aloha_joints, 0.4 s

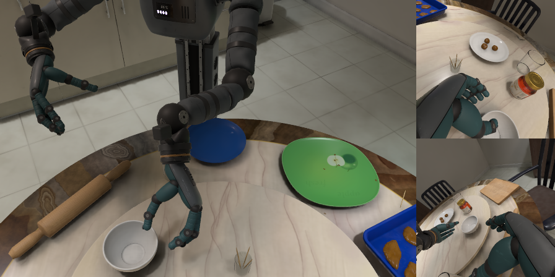R joints 43 50 -30 111 -110 56 -102, 507 -93 240, 8 87 -48, 97 -18 -18, 96, tips 15 -12 123, 21 106 124, 4 106 125, -13 107 122, -28 104 102. L joints 53 10 -29 64 -2 -73 123, 690 163 129, 70 -37 -61, -22 -93 30, 45, tips 15 -17 124, 21 -77 125, 4 -78 125, -12 -78 122, -27 -80 109. Torso joints 673. Camera 1016 344 745, -68 -19 -71, -27 96 0
[0.920, 0.173, -0.512, 1.125, -0.034, -1.267, 2.152, 0.47, 0.015, -0.017, 0.124, 0.021, -0.077, 0.125, 0.004, -0.078, 0.125, -0.012, -0.078, 0.122, -0.027, -0.080, 0.109, 0.745, 0.876, -0.529, 1.944, -1.918, 0.977, -1.773, 1.00, 0.015, -0.012, 0.123, 0.021, 0.106, 0.124, 0.004, 0.106, 0.125, -0.013, 0.107, 0.122, -0.028, 0.104, 0.102, 0.673]

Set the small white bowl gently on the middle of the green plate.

[0.927, 0.154, -0.517, 1.058, -0.048, -1.217, 2.164, 0.38, 0.015, -0.022, 0.124, 0.021, -0.073, 0.125, 0.004, -0.073, 0.125, -0.012, -0.073, 0.122, -0.027, -0.076, 0.109, 0.745, 0.875, -0.530, 1.943, -1.917, 0.977, -1.774, 1.00, 0.015, -0.012, 0.123, 0.021, 0.106, 0.124, 0.004, 0.106, 0.125, -0.013, 0.107, 0.122, -0.028, 0.104, 0.102, 0.673]
